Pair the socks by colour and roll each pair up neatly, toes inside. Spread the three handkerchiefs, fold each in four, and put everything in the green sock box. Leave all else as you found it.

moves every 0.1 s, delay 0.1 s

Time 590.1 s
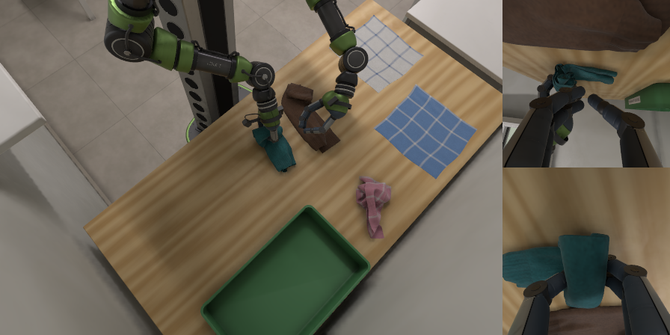C571 R518738364503600492458508590008t500488643i512513645m488513645e433641382 L547722363429559461548500412004t500511646i512490646m488490647e538650466

Ri500490496
R498500503t500513494
hold
R499501503
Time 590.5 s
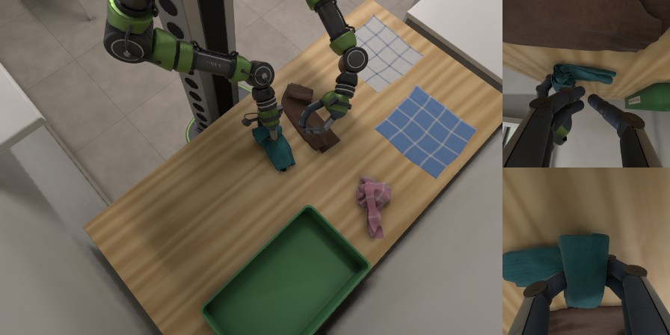C571 R517738365503600492458508590008t500488643i512513645m488513645e433641381 L547722363429559461548500412004t500511646i512490646m488490647e538650466

hold
hold
hold
R500499500499500500500m500490496
R500499498t500501499i500501500m500501500
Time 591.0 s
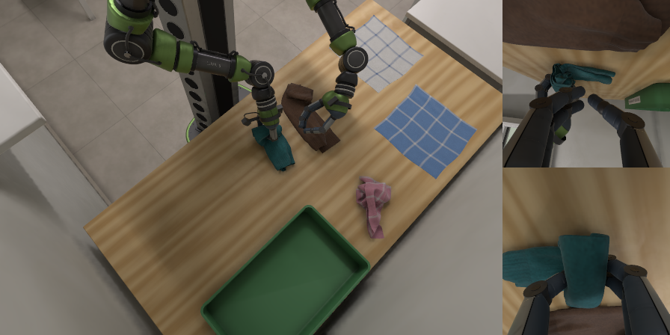C571 R517738365503600492458508590008t500488643i512513645m488513645e433641381 L547722363429559461548500412004t500511646i512490646m488490647e538650466

R501499497t500479503i500521502m500521502
R501499496t500467503i500532502m500532502
R502499496501500500500t500463501i500531501m500530501
R502499496t500476499i500522499m500521499
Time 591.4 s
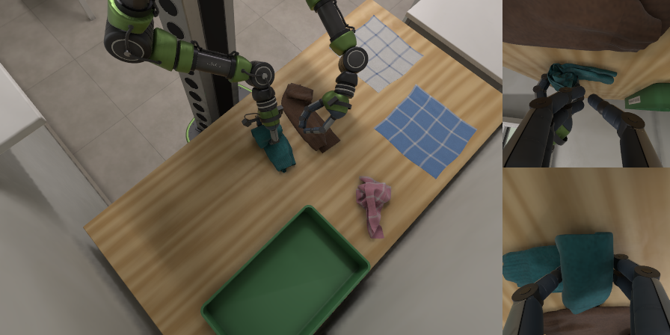C571 R518737364503600492458509590065t500458647i512540648m488540648e433641382 L547722363429559461548500412004t500511646i512490646m488490647e538650466

R503499496t500490499i500510499m500510499
R502498496
R502498496
R502497495
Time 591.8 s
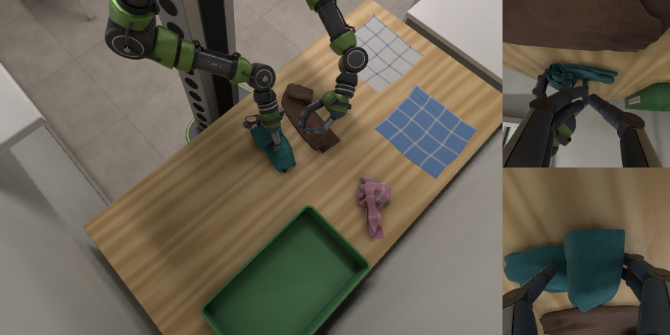C571 R518737362503600493458508590084t500448645i512550647m488549647e434641384 L547722363429559461548500412004t500511646i512490646m488490647e538650466

R503496494501500500500
R503495493
R504495493
R503495493
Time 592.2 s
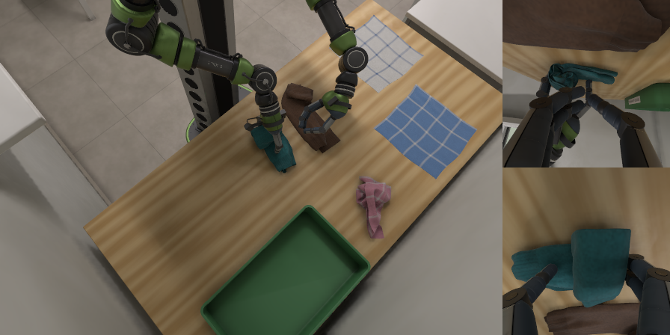C571 R519736360503600494458507590084t500448646i512550647m488550647e434642387 L547722363429559461548500412004t500511646i512490646m488490647e538650466

R504495493
R504494492501500500500
R504494492
R504494491
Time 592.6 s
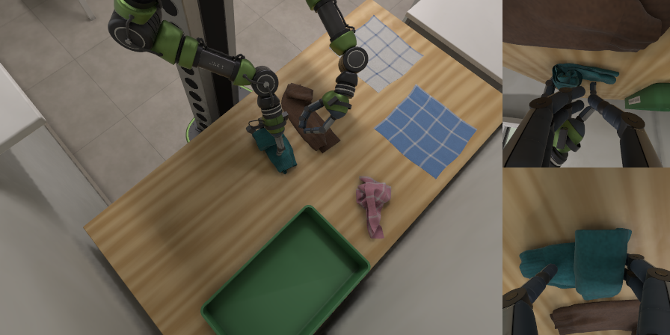C571 R521734357503600495458506590084t500448646i512550647m488550647e435642390 L547722363429559461548500412004t500511646i512490646m488490647e538650466

R504494491500500501500
R504494491
R504495491
R504495491501500500500
